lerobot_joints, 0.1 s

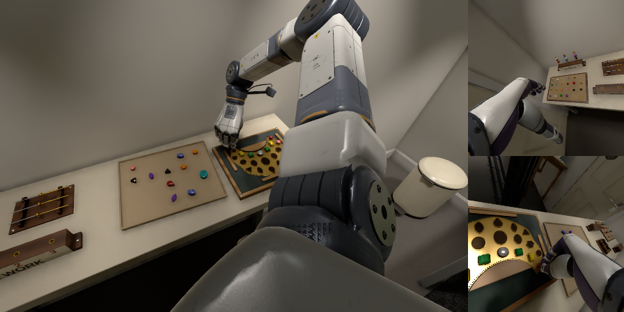R joints -42 113 -5 76 -21 74 44, 375 -539 50, 0 0 -100, -19 98 0, 0, tips 15 40 125, 16 54 126, 7 44 74, -10 40 66, -21 39 60. L joints 99 52 -62 100 74 -98 43, 568 261 378, 0 0 -100, -100 0 0, 96, tips 15 12 123, 21 -106 124, 4 -106 125, -13 -107 122, -28 -104 102. Torso joints 694. Head -59 46. Camera 91 -69 566, 36 -60 -72, -86 -51 0
{"right_j1.pos": -42.4, "right_j2.pos": 113.2, "right_j3.pos": -4.6, "right_j4.pos": 75.8, "right_j5.pos": -21.0, "right_j6.pos": 74.2, "right_j7.pos": 44.2, "right_grip.pos": 0, "right_thumb_x.pos": 14.8, "right_thumb_y.pos": 40.3, "right_thumb_z.pos": 124.9, "right_index_x.pos": 16.4, "right_index_y.pos": 53.7, "right_index_z.pos": 126.2, "right_middle_x.pos": 6.6, "right_middle_y.pos": 43.6, "right_middle_z.pos": 73.8, "right_ring_x.pos": -9.6, "right_ring_y.pos": 40.0, "right_ring_z.pos": 66.3, "right_little_x.pos": -21.0, "right_little_y.pos": 39.2, "right_little_z.pos": 59.7, "left_j1.pos": 98.5, "left_j2.pos": 51.7, "left_j3.pos": -62.2, "left_j4.pos": 100.4, "left_j5.pos": 73.8, "left_j6.pos": -97.6, "left_j7.pos": 43.4, "left_grip.pos": 100, "left_thumb_x.pos": 15.1, "left_thumb_y.pos": 12.0, "left_thumb_z.pos": 123.1, "left_index_x.pos": 21.1, "left_index_y.pos": -105.7, "left_index_z.pos": 124.2, "left_middle_x.pos": 4.0, "left_middle_y.pos": -106.2, "left_middle_z.pos": 125.3, "left_ring_x.pos": -12.5, "left_ring_y.pos": -106.9, "left_ring_z.pos": 121.5, "left_little_x.pos": -28.1, "left_little_y.pos": -104.4, "left_little_z.pos": 102.2, "t1.pos": 693.8, "pan.pos": -59.0, "tilt.pos": 46.0}

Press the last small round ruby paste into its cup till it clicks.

{"right_j1.pos": -44.8, "right_j2.pos": 113.0, "right_j3.pos": -3.2, "right_j4.pos": 75.2, "right_j5.pos": -20.7, "right_j6.pos": 73.6, "right_j7.pos": 43.6, "right_grip.pos": 0, "right_thumb_x.pos": 15.8, "right_thumb_y.pos": 48.3, "right_thumb_z.pos": 121.9, "right_index_x.pos": 18.4, "right_index_y.pos": 43.7, "right_index_z.pos": 123.2, "right_middle_x.pos": 6.6, "right_middle_y.pos": 43.6, "right_middle_z.pos": 72.8, "right_ring_x.pos": -9.6, "right_ring_y.pos": 40.0, "right_ring_z.pos": 64.3, "right_little_x.pos": -21.0, "right_little_y.pos": 39.2, "right_little_z.pos": 58.7, "left_j1.pos": 98.6, "left_j2.pos": 51.6, "left_j3.pos": -62.2, "left_j4.pos": 100.3, "left_j5.pos": 73.8, "left_j6.pos": -97.6, "left_j7.pos": 43.4, "left_grip.pos": 100, "left_thumb_x.pos": 15.1, "left_thumb_y.pos": 12.0, "left_thumb_z.pos": 123.1, "left_index_x.pos": 21.1, "left_index_y.pos": -105.7, "left_index_z.pos": 124.2, "left_middle_x.pos": 4.0, "left_middle_y.pos": -106.2, "left_middle_z.pos": 125.3, "left_ring_x.pos": -12.5, "left_ring_y.pos": -106.9, "left_ring_z.pos": 121.5, "left_little_x.pos": -28.1, "left_little_y.pos": -104.4, "left_little_z.pos": 102.2, "t1.pos": 693.8, "pan.pos": -58.9, "tilt.pos": 46.0}
